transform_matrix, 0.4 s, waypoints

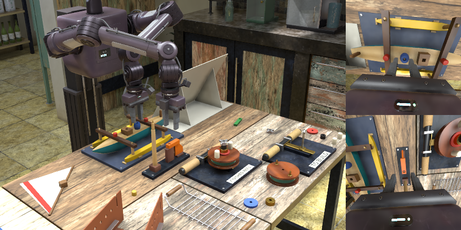R 616 -127 968, 0 0 -100, 100 0 0, 40. L 390 -95 916, 0 0 -100, 0 -100 0, 30. Base. Camera 1602 -1200 1677, -61 67 -42, 75 66 -3
right matrix: -0.001 1.000 -0.002 0.616 1.000 0.001 -0.001 -0.127 -0.001 -0.002 -1.000 0.968; gripper: 0.040
left matrix: 1.000 -0.004 0.002 0.390 -0.004 -1.000 0.002 -0.095 0.002 -0.002 -1.000 0.916; gripper: 0.030
base: 0.000 0.000 0.000

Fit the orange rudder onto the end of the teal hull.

right matrix: -0.002 1.000 -0.001 0.616 1.000 0.002 -0.002 -0.126 -0.002 -0.001 -1.000 0.932
left matrix: 0.991 -0.109 0.081 0.373 -0.113 -0.993 0.036 -0.030 0.076 -0.045 -0.996 0.947; gripper: 0.000
